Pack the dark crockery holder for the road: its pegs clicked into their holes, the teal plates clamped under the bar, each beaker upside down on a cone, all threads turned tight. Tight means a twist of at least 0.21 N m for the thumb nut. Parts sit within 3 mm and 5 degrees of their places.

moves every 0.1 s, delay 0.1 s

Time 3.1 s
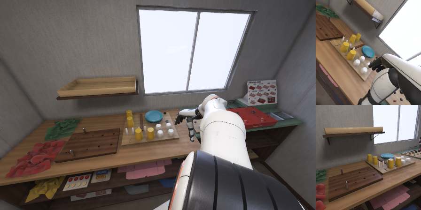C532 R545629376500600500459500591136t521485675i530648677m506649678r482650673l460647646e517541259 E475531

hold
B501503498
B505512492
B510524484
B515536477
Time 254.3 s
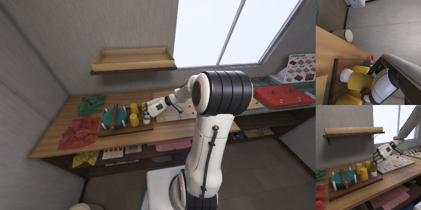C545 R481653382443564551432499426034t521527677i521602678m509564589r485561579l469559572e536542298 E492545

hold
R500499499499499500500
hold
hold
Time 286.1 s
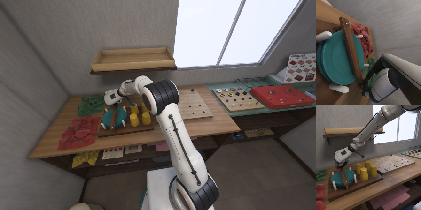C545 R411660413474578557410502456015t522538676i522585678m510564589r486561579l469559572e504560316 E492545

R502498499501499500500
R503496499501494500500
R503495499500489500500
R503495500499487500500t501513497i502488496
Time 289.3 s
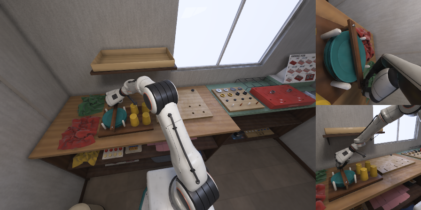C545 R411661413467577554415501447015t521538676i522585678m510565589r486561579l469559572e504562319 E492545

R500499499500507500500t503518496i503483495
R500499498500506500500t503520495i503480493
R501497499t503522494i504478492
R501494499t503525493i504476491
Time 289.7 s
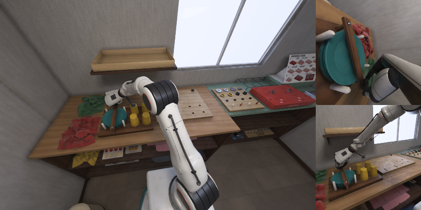C545 R410661413473578557411501455015t521539676i522585678m510565589r486561579l469559572e504560317 E492545

Rt502522494i503479492
Rt501514497i502486496
Rt501511498i502489497
hold
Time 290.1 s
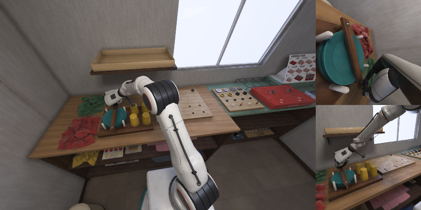C545 R411660413473578557411501455015t521539676i522585678m510565589r486561579l469559572e504560316 E492545

hold
R502497500500495500500
R503495500500489500500
R504494501500486501500t502513497i502487496
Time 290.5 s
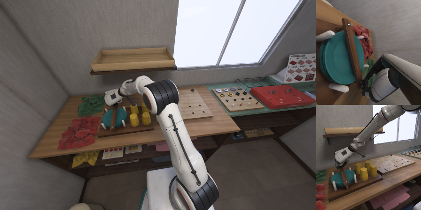C545 R411659413470578555413502451015t521538677i522585678m510565589r486561579l469559572e504560317 E492545

R503495500500487501500t502515496i502485495
R503497500500492500500t502518496i503482494
Rt502520495i503480493
Rt502518496i503482494
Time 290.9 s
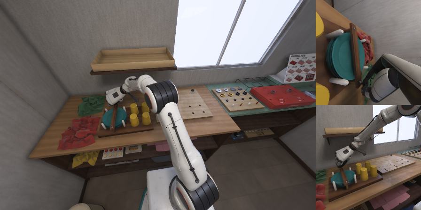C545 R411658413461577550422501438015t521539676i523585678m510565589r486561579l469559572e504563321 E492545

Rt501511498i501489497
hold
R501501499499500502500
R502502500498500505500
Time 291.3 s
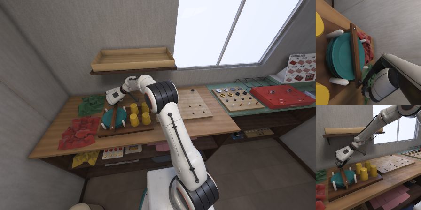C545 R411658413461577550421501438015t521539677i522586678m510565589r486561579l469559572e504564321 E492545

R502504500498500506500t501512497i502487496
R502502500498500505500t501511497i502488496
R502501499499500503500
hold
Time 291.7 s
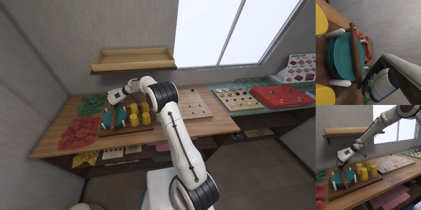C545 R411660413456576548422493438015t521538677i522585678m510565589r486561579l469559572e505565323 E492545

R501499499
hold
hold
R501500499
R500501499
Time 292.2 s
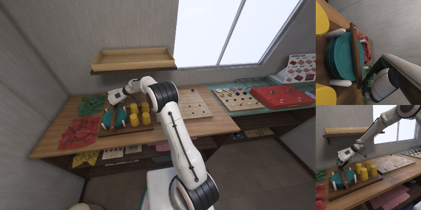C545 R411660413456576548422493438015t521538676i523585678m510565589r486561579l469559572e505565323 E492545

R500502499
R501501499
R502501499
R501501499
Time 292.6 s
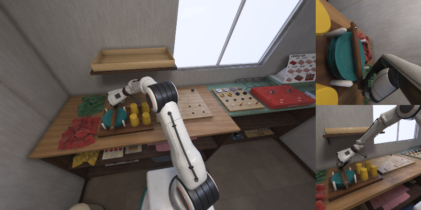C545 R411661413455576548422493438015t521538676i523585678m510565589r486561579l469559572e505566323 E492545

R501498499
hold
hold
hold
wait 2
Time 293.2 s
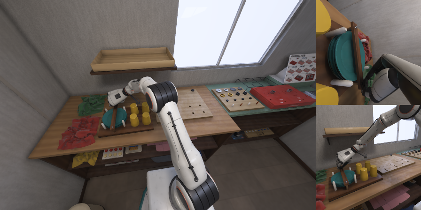C545 R411661413456576548422493438015t521538676i523585678m510565589r486561579l469559572e505566323 E492545

R501497498501504500500t502515496i502485495
R500499498500508500500t502514497i502487496
R499500498500509500500t501513497i501488496
R500499499500509500500t502515497i502485496
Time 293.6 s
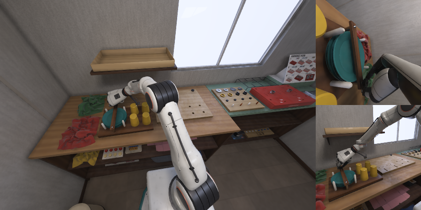C545 R410661413458576550418493443015t521539676i522585678m510565589r486561579l469559572e505564322 E492545

R500499498500509500500t502517496i503483494
R500498498501509500500t502520495i503480493
R501497498t502522494i503478492
R501495498500502500500t503525493i504476491
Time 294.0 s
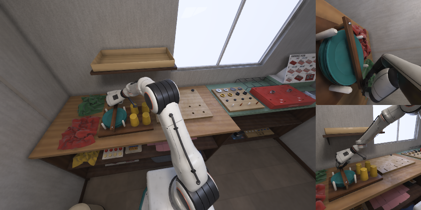C545 R410661413466576556411493454015t521539676i523585678m510565589r486561579l469559572e505561318 E492545

Rt502522494i504479492
R501497500t501514497i502486496
Rt501511498i501489497
hold
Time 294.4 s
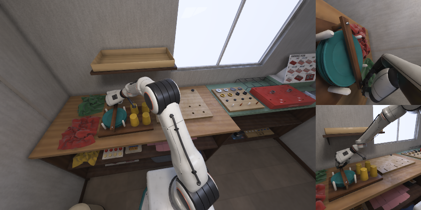C545 R410660413467576556410494456015t521539676i523585678m510565589r486561579l469559572e505560317 E492545

hold
R503499499500493501500
R504499500500486501500
R505499501500484500500t501512497i502487496
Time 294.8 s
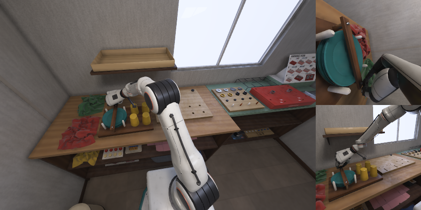C545 R410660413464576555412493452015t521538677i522586678m510565589r486561579l469559572e505561318 E492545

R504500501500484500500t501515496i502485495
R503500500500490500500t502518496i503482494
R502501500t502520495i504480493
R500501499t501518496i503482494
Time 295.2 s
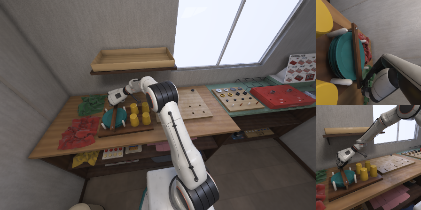C545 R411660413454575547424493436015t521539676i522585678m510565589r486561579l469559572e505566324 E492545

R501501499t501511498i502489497
R501501499
Rt502512497i502487496
Rt501511497i501488496
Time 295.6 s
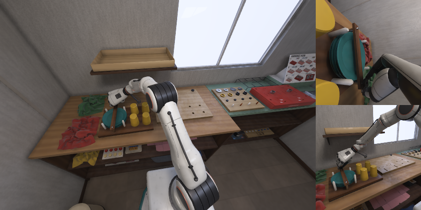C545 R411661413454575547424493435015t521539677i523586678m510565589r486561579l469559572e505567324 E492545

Rt502513497i501485495
Rt502512497i501487496
Rt503515497i503484495
Rt503517496i503482494
Rt503520495i503480493
Rt504523493i504476491
R502499499t504524493i504475491
R501500499500501501500
R500500498500506501500
R499499498500511500500
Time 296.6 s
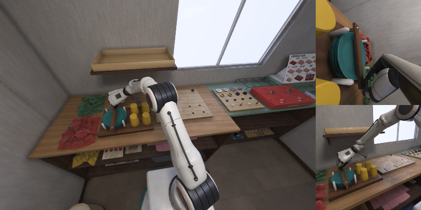C545 R411662413454575547424493436014t520540676i522585678m510565589r486561579l469559572e505567325 E492545

R499499498500513500500
R499499498500514500500
R499499498500514500500
R499499498500514500500
